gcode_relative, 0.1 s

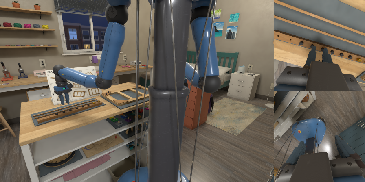R 235 -205 115, 0 0 -100, 0 -100 0, 94. L 247 598 90, 1 0 -100, 68 -74 1, 23. Base. Camera -722 209 472, 94 -11 -31, -11 -99 -1

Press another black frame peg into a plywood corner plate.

T2 G91 G1 X-14.6 Y12.3 Z0.9
